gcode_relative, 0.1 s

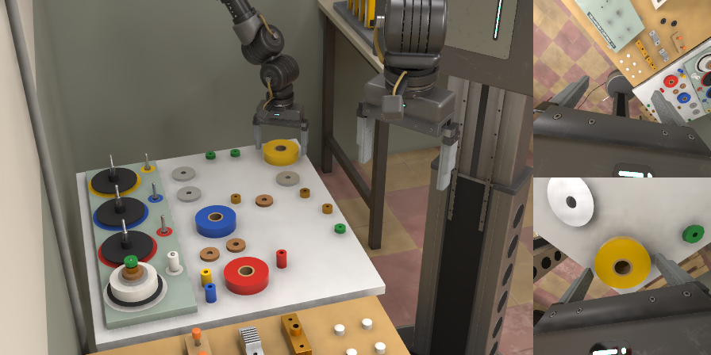R 61 -463 29, 0 0 -100, 35 -93 0, 108. L 602 142 468, 0 0 -100, 0 -100 0, 110. Base. Camera 1431 542 1041, -66 -51 -54, -60 80 -3

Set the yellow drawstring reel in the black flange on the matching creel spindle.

T1 G91 G1 X-0.2 Y-0.1 Z-3.3
